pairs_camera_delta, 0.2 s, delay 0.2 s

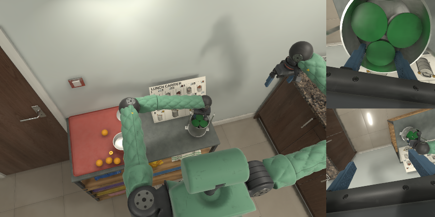R 565 -130 1160, -3 50 86, -97 18 -14, 110. L 262 62 1694, -3 50 86, -100 -8 1, 60. Base. Camera 1611, 3 -51 -86

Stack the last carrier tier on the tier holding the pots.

R: position x=+0 y=+0 z=+0 | L: position x=+1 y=-25 z=-41 rotation rx=+0.1 ry=+0.0 rz=+0.0 | base forward=+0 left=+0 turn_left=+0.0
